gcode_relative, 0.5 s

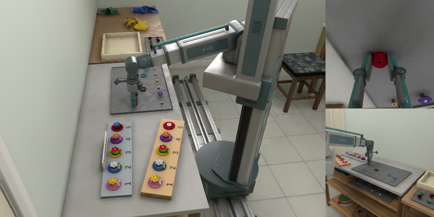R 484 347 25, 0 0 -100, 31 -95 0, 29. Base. Camera -261 1426 944, 38 -71 -59, -89 -46 0

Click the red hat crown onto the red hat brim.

G91 G1 X-4.2 Y1.8 Z28.4 A0.0 B0.0 C0.0 S0.0
